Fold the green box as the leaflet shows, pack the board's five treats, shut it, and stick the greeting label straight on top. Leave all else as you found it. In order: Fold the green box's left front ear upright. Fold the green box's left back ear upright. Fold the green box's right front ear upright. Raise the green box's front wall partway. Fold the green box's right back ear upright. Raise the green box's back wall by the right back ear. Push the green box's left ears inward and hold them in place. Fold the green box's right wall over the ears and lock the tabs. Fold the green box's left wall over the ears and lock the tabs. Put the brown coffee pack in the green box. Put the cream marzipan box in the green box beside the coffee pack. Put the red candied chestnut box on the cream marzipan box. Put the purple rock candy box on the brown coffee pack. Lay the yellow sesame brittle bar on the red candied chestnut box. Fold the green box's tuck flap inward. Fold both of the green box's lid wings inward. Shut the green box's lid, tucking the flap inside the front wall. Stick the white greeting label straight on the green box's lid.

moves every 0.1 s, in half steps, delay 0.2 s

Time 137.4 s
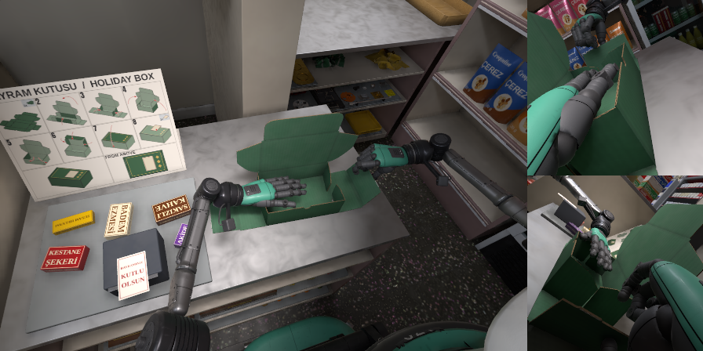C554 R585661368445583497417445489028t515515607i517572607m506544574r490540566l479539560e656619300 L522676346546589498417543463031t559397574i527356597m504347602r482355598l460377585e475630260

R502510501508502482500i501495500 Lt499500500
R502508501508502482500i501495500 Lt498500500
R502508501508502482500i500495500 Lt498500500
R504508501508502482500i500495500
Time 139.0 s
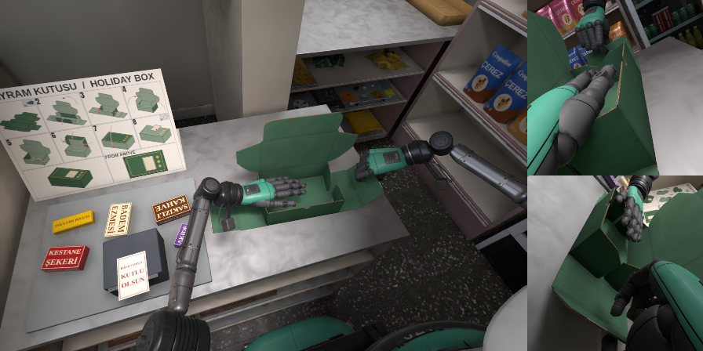C554 R589665367477596514403479485012t516520607i520551606m506544572r490540564l479539558e664612298 L522676346547589498417543463030t557396574i527356597m504347602r482355598l460377585e475630260

Rm500500497r500500497l500500498 Lt499500500
Rt501505499i501495499m500500497r500500497l500500498
Rt501506499i501495499m500500497r500500497l500500498 Lt499500500
Rt501506499m500500497l500501498
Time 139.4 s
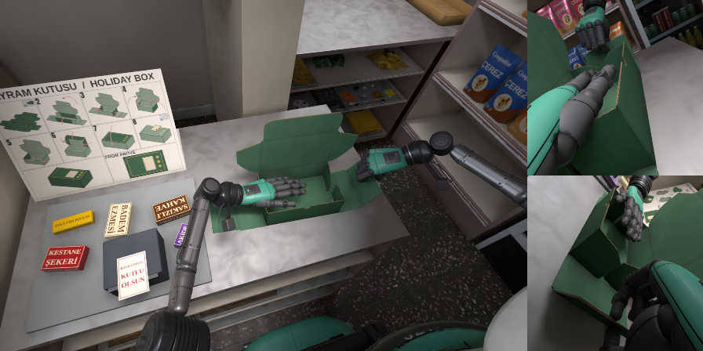C554 R589665367477596514403479485002t517527605i521545604m506544568r490540561l479539555e664612298 L522676346546589498417543463030t556396574i527356597m504347602r482355598l460377585e475630260

Ri501496498m500500497r500501498l500501498 Lt499500500
Rt500505497i501495496m500500497 Lt499500500
R495494503499500496500t500504497m500501498r499501499l500501499 Lt501501501
R491480503501500492500r499501499l500501499
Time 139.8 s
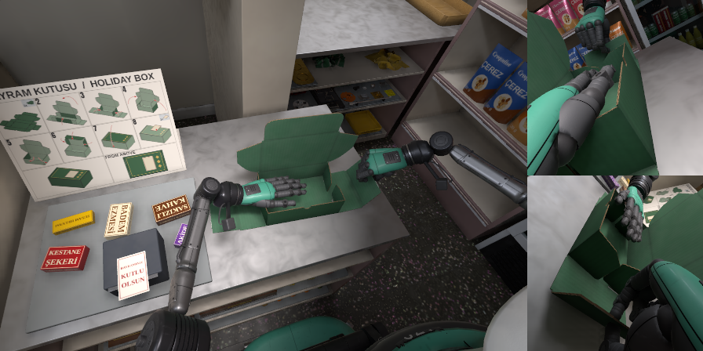C554 R589665367477596514403479485000t517531606i520546606m506544565r491541558l479540552e664612298 L522676346546589498417543463029t554396574i527356597m504347602r482355598l460377585e475630260

R481464500502500488500
R470454496501500484500 Lt502501500
R460450495501500484500i501493495r500501499
R449454494501500485500
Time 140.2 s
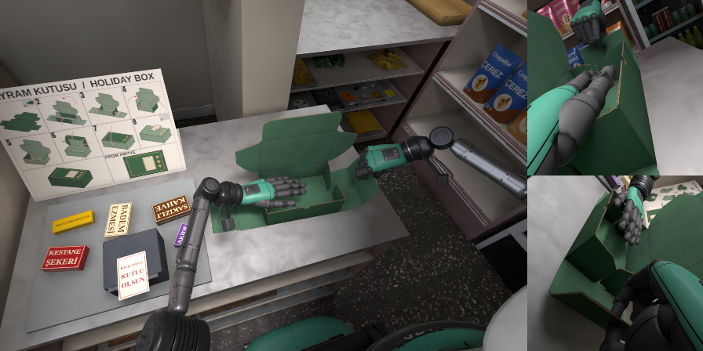C554 R586660367483597515402485485000t517532606i520546606m506545563r490542557l478542551e664610299 L522676346547589498417543463030t555396574i527356597m504347602r482355598l460377585e475630260

R444462492503500486500 Lt502501500
R441472489503500486500
R442480489503500486500e468498532 Lt502501501
R444488490500500487500e467498529
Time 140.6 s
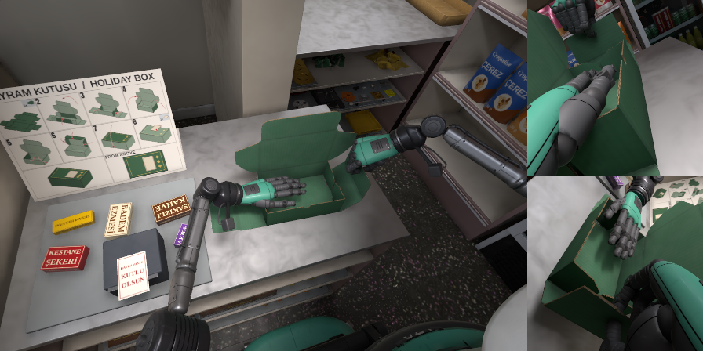C554 R577651365494598517401496485000t517532606i520546606m506545563r490542556l478542551e661608304 L522676346547588498417543463030t556397574i527356597m504347602r482355598l460377585e475630260

R458494494501500492500
Lt499500500
Lt497499500
R499502502 Lt497499499
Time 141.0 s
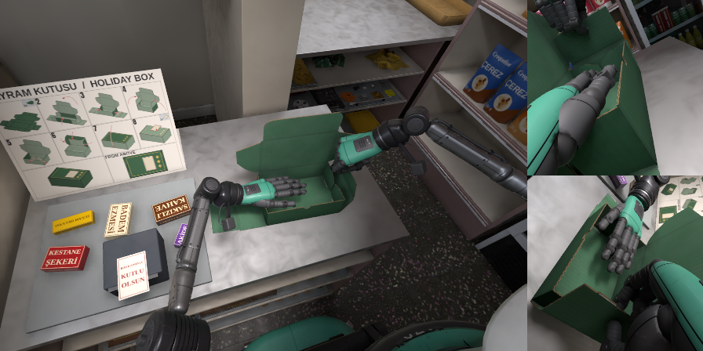C554 R568648363501598518401504485000t517532606i520546606m506545563r490542556l478542551e655608310 L522676346546589498417543463031t557397574i527356597m504347602r482355598l460377585e475630260

Lt497498499
Rt500501500i501494495r500501500 Lt497499500
R497502503i500497498 Lt498499500
R497500503t500499500i500501500r500499500 Lt497499500
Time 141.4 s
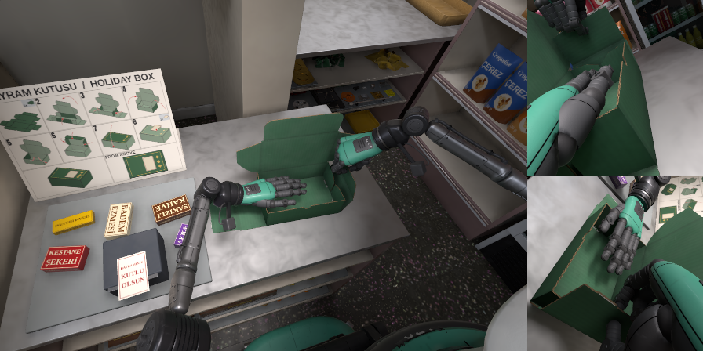C554 R568648363501598518401503485000t517532606i520546606m506545563r490542556l478542551e655608310 L522676346546589498417543463028t553395573i527356597m504347602r482355598l460377585e475630260

Rr500499500
R499498504t500498500i499502501 Lt499500501
R499496504t500497500i500502501
R501494504t500495501i499505501m500500501
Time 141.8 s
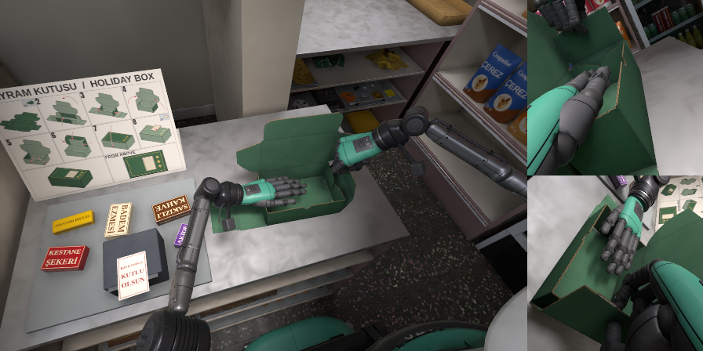C554 R568648363501598518401503485000t517531606i520547606m506545563r490542556l478542551e654608310 L522676346546589498417543463027t550394573i527356597m504347602r482355598l460377585e475630260

R495476503497500508500t499489500i498516501m500499505r500498503l500499504 Lt500501501
R494452500496502520500t498487502i497519500m500498507r500499506l500499503 Lt501501501
R531450508494502530500t498486508i497520500m500499507r500499505l501498506 Lt502502501
R584464520495500534500t499488511i497517500m500500506
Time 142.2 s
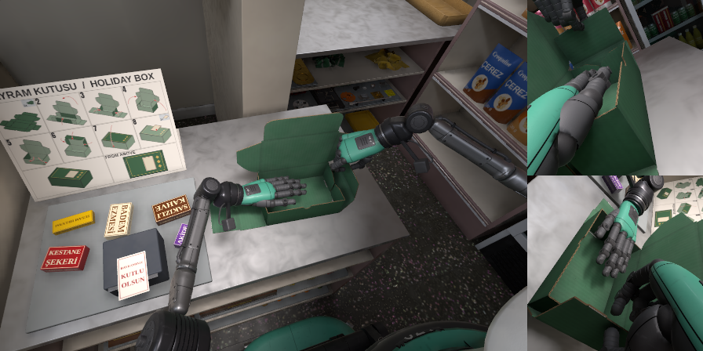C554 R567644362497598517401499485013t516522607i519557608m506544566r490541558l478541553e655608310 L522676346546589498417543463028t550394574i527356597m504347602r482355598l460377585e475630260

R621492528494498530500t499493507r500500502l500500503 Lt501501501
R630514529497496522500t499498501r500500502l500500502
R624536527499496515500t500502496i500502500m500500501r500500502
R618550525501498511500t501504494r500500502
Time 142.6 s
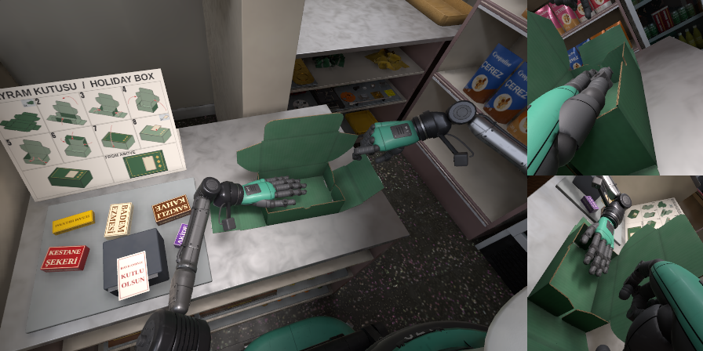C554 R584638365476596514404478485036t514509617i516577608m506543573r490540563l478540558e666604301 L522676346546589498417542463029t551395574i527356597m504347602r482355598l460377585e475630261

R616556524499498508500t502504494r500500502l500500501e521492475 Lt500499500
R614554523500498506500t502503496r500500502e511496485
R580538518501498503500t501502496e504500493
R535520510 Lt499500500
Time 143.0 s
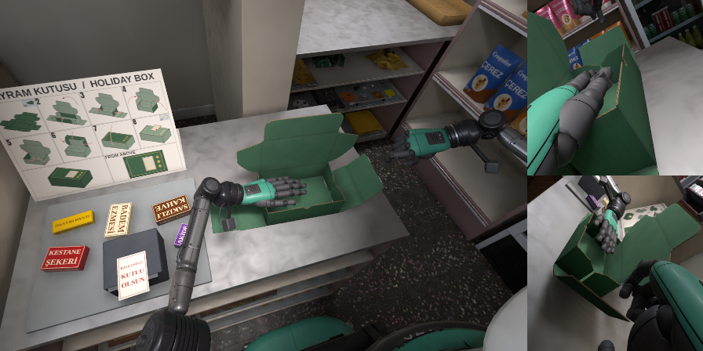C554 R608646369468593514406470483032t515514610i516578608m506543574r490540565l478539559e673602293 L522676346546589498417543463029t552395574i527356597m504347602r482355598l460377585e475630260

Lt498500500
Lt499500500
Lt501501500
Rt500500502i500501503m500500502 Lt503501500
